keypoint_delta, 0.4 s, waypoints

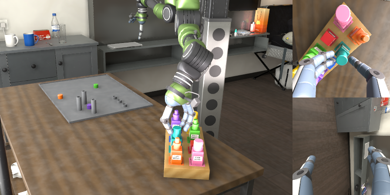R -65 348 2175, -33 77 54, -40 -63 66, 126, tips 0 -75 146, 12 74 147, -12 74 147. L 109 460 923, 3 100 3, -83 4 -55, 35, tips 0 27 145, 12 -25 146, -12 -25 146. Base. Camera 574, 1 36 93, 100 -2 0

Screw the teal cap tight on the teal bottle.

R500500501501500499500501499 L502499500524498481465500516t500500500i500500500m500500500 B500500500
